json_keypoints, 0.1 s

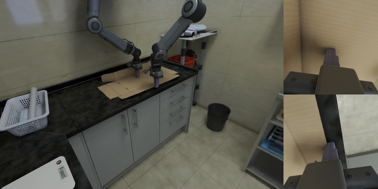R -54 -73 821, -2 -1 -100, -76 -65 2, 0. L 140 88 815, 1 0 -100, -76 -65 -1, 0. Base. Camera -1046 -55 1338, 86 8 -51, 6 -100 -6
{"right": {"points": [-52.3, -71.8, 941.2, -46.6, -66.6, 821.1, -61.9, -79.5, 821.4]}, "left": {"points": [139.6, 87.1, 934.8, 132.8, 81.0, 814.8, 148.0, 94.0, 814.9]}, "base": [0.0, 0.0, 0.000]}

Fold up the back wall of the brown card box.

{"right": {"points": [-41.2, -64.0, 959.2, -33.9, -57.5, 839.2, -49.2, -70.5, 839.3]}, "left": {"points": [137.2, 87.7, 926.9, 129.8, 81.2, 806.9, 145.0, 94.2, 806.9]}, "base": [0.2, -0.1, 0.000]}
